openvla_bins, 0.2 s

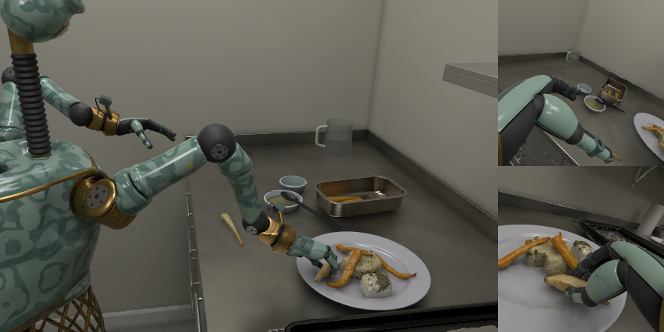R 175 226 969, 45 66 60, 79 2 -61, 16, tips 13 24 104, 18 51 105, 3 54 105. L -225 -66 1099, 80 57 -19, -42 32 -85, 81, tips 13 10 103, 18 -89 104, 3 -89 105. Camera 609, 2 -93 -38

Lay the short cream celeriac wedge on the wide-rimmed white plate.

128 128 128 128 128 128 55 128 125 129 128 131 129 128 130 129 128 128 128 128 128 128 255 128 128 128 128 128 128 128 128 128
